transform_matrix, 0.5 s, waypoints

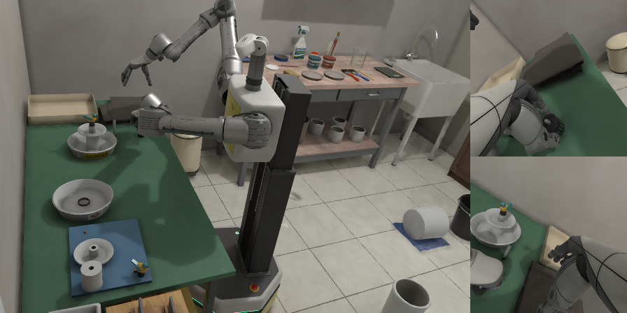R 489 -464 234, 0 0 -100, 100 0 0, 104, tips 9 -10 133, 25 112 135, 7 113 135, -11 113 131. L 472 -357 28, 0 0 -100, -50 87 0, 18, tips 14 -25 134, 16 -71 135, 7 -47 79, -11 -44 70. Base. Camera 522 1380 1008, -26 -81 -53, -97 21 15
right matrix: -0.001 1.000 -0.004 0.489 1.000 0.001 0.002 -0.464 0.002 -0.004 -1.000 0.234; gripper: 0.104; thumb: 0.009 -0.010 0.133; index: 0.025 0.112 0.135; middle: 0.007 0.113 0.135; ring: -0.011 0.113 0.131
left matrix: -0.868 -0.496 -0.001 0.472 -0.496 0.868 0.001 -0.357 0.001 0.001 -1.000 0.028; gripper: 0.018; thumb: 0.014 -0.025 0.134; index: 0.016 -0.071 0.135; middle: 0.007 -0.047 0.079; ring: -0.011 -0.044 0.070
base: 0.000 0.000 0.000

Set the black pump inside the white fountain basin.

right matrix: -0.001 1.000 -0.005 0.489 1.000 0.001 0.002 -0.464 0.002 -0.005 -1.000 0.234
left matrix: -0.868 -0.496 -0.001 0.473 -0.496 0.868 0.001 -0.356 0.001 0.001 -1.000 0.036; gripper: 0.002; thumb: 0.015 -0.039 0.131; index: 0.018 -0.057 0.132; middle: 0.007 -0.047 0.074; ring: -0.011 -0.044 0.064
